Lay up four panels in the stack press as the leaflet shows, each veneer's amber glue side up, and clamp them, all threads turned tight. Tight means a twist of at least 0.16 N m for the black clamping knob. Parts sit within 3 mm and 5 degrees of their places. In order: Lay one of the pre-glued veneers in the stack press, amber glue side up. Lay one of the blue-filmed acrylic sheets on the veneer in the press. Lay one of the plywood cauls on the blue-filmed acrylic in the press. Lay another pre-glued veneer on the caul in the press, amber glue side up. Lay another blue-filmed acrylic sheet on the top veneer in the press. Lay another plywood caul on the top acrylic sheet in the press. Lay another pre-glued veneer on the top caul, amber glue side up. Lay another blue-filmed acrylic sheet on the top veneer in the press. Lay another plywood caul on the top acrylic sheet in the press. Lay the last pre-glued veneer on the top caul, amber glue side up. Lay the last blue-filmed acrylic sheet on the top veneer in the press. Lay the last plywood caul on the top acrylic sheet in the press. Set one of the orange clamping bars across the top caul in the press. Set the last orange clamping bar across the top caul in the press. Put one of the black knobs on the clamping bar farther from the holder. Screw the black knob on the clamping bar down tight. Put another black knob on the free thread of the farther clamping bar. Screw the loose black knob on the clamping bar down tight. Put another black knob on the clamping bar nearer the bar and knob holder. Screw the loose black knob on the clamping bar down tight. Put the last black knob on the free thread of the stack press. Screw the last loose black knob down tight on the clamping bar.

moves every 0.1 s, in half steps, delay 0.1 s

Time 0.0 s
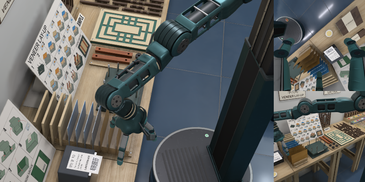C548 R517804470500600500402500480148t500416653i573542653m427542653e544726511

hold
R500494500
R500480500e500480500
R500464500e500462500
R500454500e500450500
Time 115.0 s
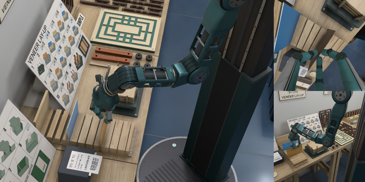C548 R496834518500600500599500484011t500487653i513507653m488507653e574787540

R500502500t500505500i496497500m505497500
Rt500501500i495497500m505497500
Ri495497499
Rt500511494i489494493m512493492
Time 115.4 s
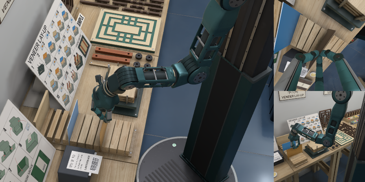C548 R496835518500600500599500484002t500490653i508505653m492504654e574787540

Rt500521488i479488483m523487482
Rt500527483i471483474m531482472
R500490500t500525483i472484475m530483473
R500476500
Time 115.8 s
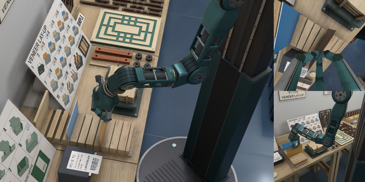C548 R496835518500600500599500484000t500492652i506503651m495503652e574787540

R500452500i473484476
R500430500t500525484
R500404500500502500500
R500390504498504500500
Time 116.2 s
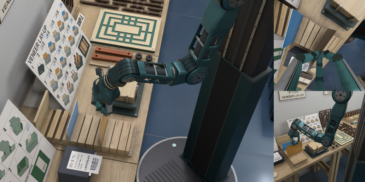C548 R496823518499600500599501483000t500492652i505503651m495503652e572787539

R504400514492510500500
R508422526484520502500
R511456542476534504500
R517484554468546505500
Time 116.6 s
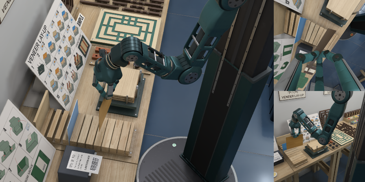C548 R496804522497600492596500472000t500492652i505503651m495503652e566785538

R523502562464552505500
R527510563464556505500
R529514561464558505500
R529516557464558505500
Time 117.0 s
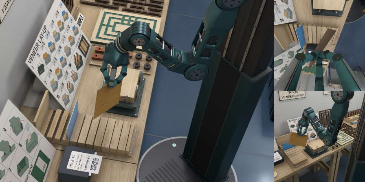C548 R501804534486594469579491439000t500492652i505503651m495503652e574787544

R531516553464558505500
R531516551466558505500
R533516547466558503500
R533516545466558503500
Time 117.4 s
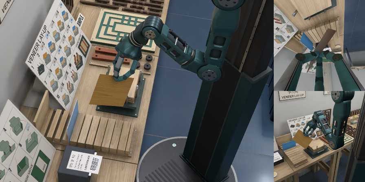C548 R506807545466583455548474416000t500492652i505503651m495503652e589788545

R533518541466558505500
R533518537466558505500
R533516533466560505500
R531516533464560505500
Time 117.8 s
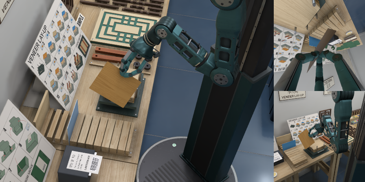C548 R513811554444569454511452413000t500492652i505503651m495503652e601787538

R531516529464558507500
R530518527466558507500
R528518525466558507500
R526518524464556509500
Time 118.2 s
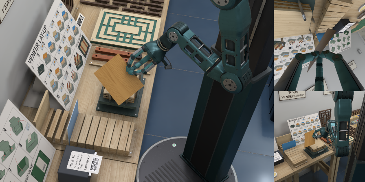C548 R518814560423555467480431431000t500492652i505503651m495503652e609783528

R524520522464556509500
R522522522464556509500
R520524524464556511500
R516526526464556513500
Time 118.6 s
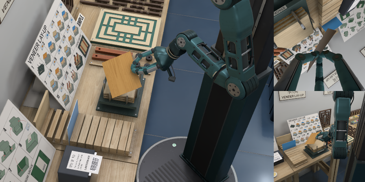C548 R523818566411543489463414465000t500492652i505503651m495503652e612780518

R512528524466550511500
R510526522470544509500
R506520518478532508500
R502514512486520506500
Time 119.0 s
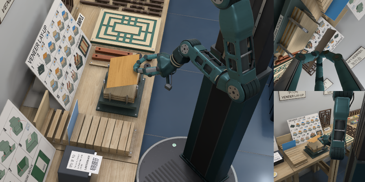C548 R525823572407536512464407500000t500492652i505503651m495503652e611778512

R502508506
R500502502498502500500
hold
hold
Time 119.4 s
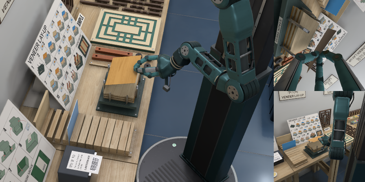C548 R525824573408535516466406506000t500492652i505503651m495503652e611778512

hold
R500504500
R500512500
R500522500502500500500
R500532500502502502500
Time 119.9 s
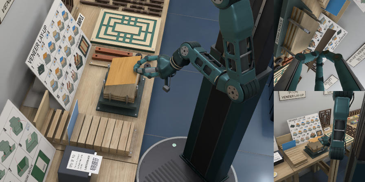C548 R525825573408535516465406506000t500492652i505503651m495503652e611778512

R502540500502502504500
R502542500502500506500
R500538500502500510500
R500532502502500510500
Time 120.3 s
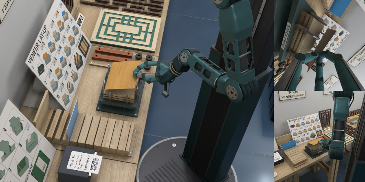C548 R525833573407532517468405505000t500492652i505503651m495503652e610778512

R502524502502500508500
R502518500502500506500
R500512498
R500506500500500502500t500519488i479488483m523487481
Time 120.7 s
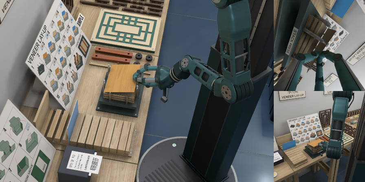C548 R525839573405526517475403503000t500492652i505503651m495503652e606779512

R500502500500500502500t500507497i492495495m509495495
R500502500t500499500i501500500m499500500
Rt500499500
Rt500499499i501501499m499501499
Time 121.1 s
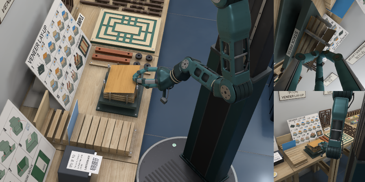C548 R525839573404524517476403503000t500490653i506504652m494504653e606779512

Rt500499499i501501499m499501499
Rt500496499i504502500m495503500
Rt500495500i504502501m495503500
Rt500497500i504502501
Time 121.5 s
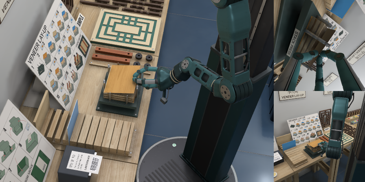C548 R525840573405524517476403503007t500487652i510505651m490506652e606779512

hold
Rt500501500
hold
hold
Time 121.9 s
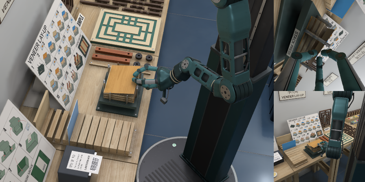C548 R525839573405525517476403503013t500485652i512507652m487507652e606779512

hold
R504502500
R510502498
R518504494
R524502494500500498500
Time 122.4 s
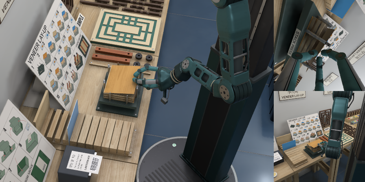C548 R526840573405525517476403503013t500485652i512507652m487507652e604779511

R530490495498500490500
R530476495496496480500t500498500i502501500m498501500
R520462494501488472500
R508456494507478470500
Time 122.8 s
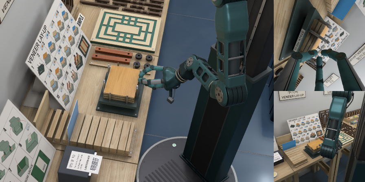C548 R532838572406532516469405504013t500485652i513507652m487507652e600777506

R488462494517462472500
R470472493524448478500
R452482493532436487500
R442488489536428491500
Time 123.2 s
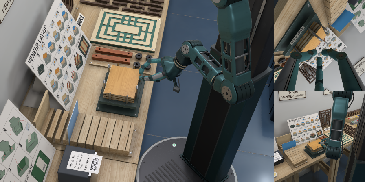C548 R531831570413549497452414483017t500483652i514508652m486508652e607779512

R436492485538424493500
R434490483538424495500
R430488479538426497500
R428488475538426499500
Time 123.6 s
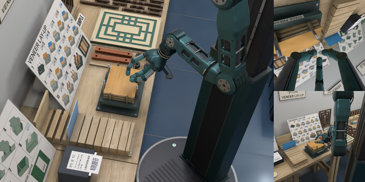C548 R518829566426558467470427439017t500483652i514508652m485508652e604785529

R427488469538426499500
R425488467540426499500
R423488461540426499500
R421488455542426499500
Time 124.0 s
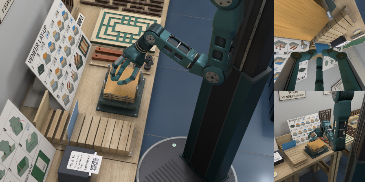C548 R504827559449571451511449415017t500483652i514508652m485508652e593788542

R421488449542428499500
R421488445542428499500
R423490439544430497500
R425494435546430497500
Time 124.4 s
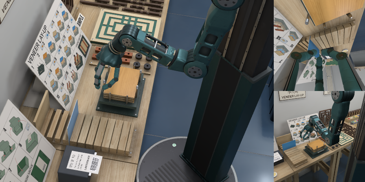C548 R488825548476586456556475421017t500483652i514508652m485508652e574787547

R425500429546430497500
R429506425544430497500
R439510429540438497500
R451514439534448499500
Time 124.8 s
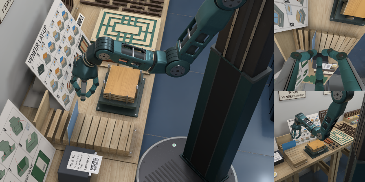C548 R473825533496598481589495455017t500483652i514508652m485508652e555782542

R467514455524462498500
R480510474514476500500
R492504490506490500500
R498502498
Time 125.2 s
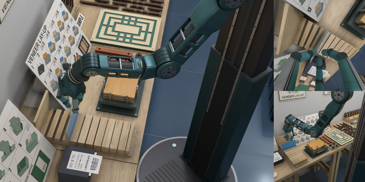C548 R465828523501600500599499483017t500483652i514508652m485508652e546777536

hold
hold
hold
R502506500
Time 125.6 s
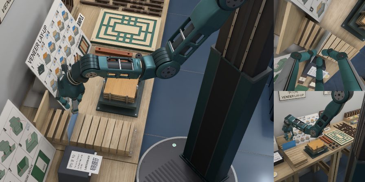C548 R465828523501600500599500484017t500483652i514508652m485508652e546777535

R502516500500500502500
R502528500
R502536500
R500536500
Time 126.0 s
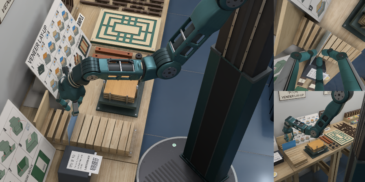C548 R465832523500600500599500484017t500483652i514508652m485508652e547778536

R500532500t500503500i498499500m502499500
R500520500t500505500i496498500m504498500
R500512500m504498500
Rt500505500i496498500m504497500
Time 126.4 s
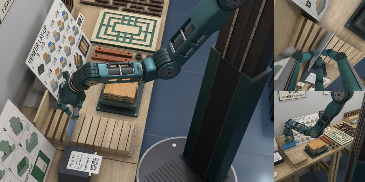C548 R465838523500600500599500484011t500487652i512507652m488507653e547778536

R500502500t500505500i496498500m504497500
Rt500503500i496498500m505497500
Rt500499500i501500500m505497500
Rt500502499i498499499m502499499
